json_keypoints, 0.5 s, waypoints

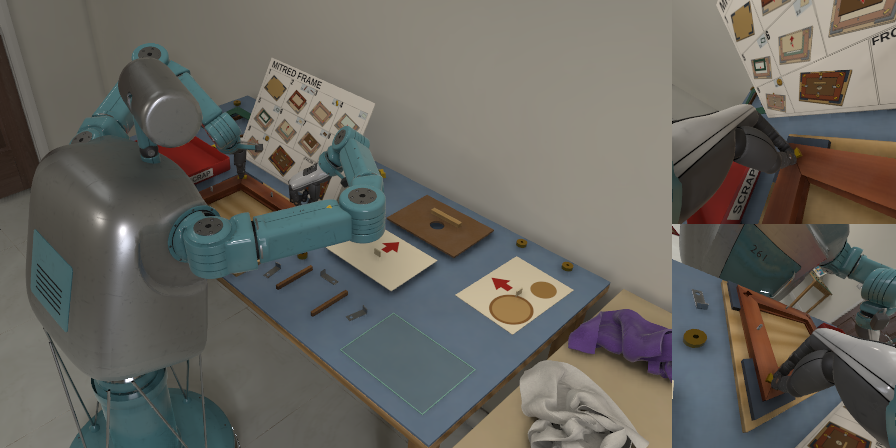R 497 -73 48, -3 5 -100, -67 74 6, 0, tips 15 40 125, 17 50 125, 7 44 68. L 496 186 47, 5 3 -100, -67 -74 -6, 0, tips 15 -41 124, 17 -51 125, 6 -43 68. Base. Camera -364 -1111 973, 56 59 -58, 73 -68 0
{"right": {"points": [500.8, -78.5, 167.8, 503.9, -80.2, 47.5, 490.4, -65.4, 48.6], "thumb": [14.7, 40.3, 124.6], "index": [17.3, 50.4, 125.4], "middle": [6.6, 43.9, 67.8]}, "left": {"points": [490.2, 182.1, 166.8, 489.1, 178.9, 46.5, 502.6, 193.7, 47.6], "thumb": [14.9, -41.0, 124.2], "index": [16.7, -50.6, 125.4], "middle": [6.4, -43.3, 68.0]}, "base": [0.0, 0.0, 0.000]}

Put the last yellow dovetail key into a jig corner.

{"right": {"points": [508.3, -114.0, 187.8, 513.5, -119.6, 67.2, 497.4, -96.2, 68.8], "thumb": [14.7, 27.4, 124.5], "index": [14.7, 65.3, 125.8], "middle": [6.6, 43.9, 73.2]}, "left": {"points": [500.3, 216.0, 186.9, 492.9, 211.2, 66.4, 517.8, 225.7, 67.7], "thumb": [14.8, -27.4, 124.1], "index": [14.7, -66.9, 125.4], "middle": [6.4, -43.3, 73.3]}, "base": [0.0, -0.4, 0.000]}
